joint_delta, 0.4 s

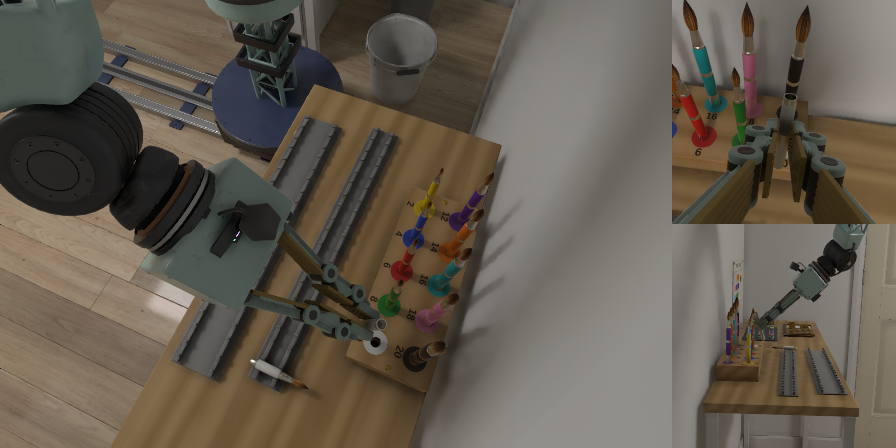R joints -24 53 95 81 42 45, 794 582 933, 1 73 -69, 100 -2 0, 11. Torso joints 164. Camera 882 596 1427, -36 -15 -92, -37 93 -1

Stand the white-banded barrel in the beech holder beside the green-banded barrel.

R527563508670652315489
